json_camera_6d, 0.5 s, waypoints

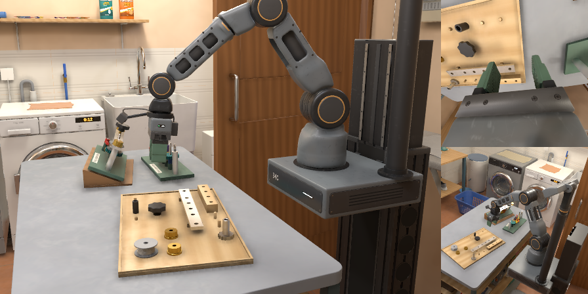R -170 22 1228, -9 98 17, -22 -18 96, 60. Base. Camera 439, 0 -97 -24
{"arm": {"position": [-0.170, 0.022, 1.228], "rotation": [-0.971, -0.047, -0.235, -0.223, -0.182, 0.958], "gripper": 0.060}, "base": [0.000, 0.000, 0.000]}

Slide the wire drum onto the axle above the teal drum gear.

{"arm": {"position": [-0.160, 0.095, 1.053], "rotation": [-0.986, -0.072, 0.151, 0.162, -0.195, 0.967], "gripper": 0.060}, "base": [0.000, 0.000, 0.000]}
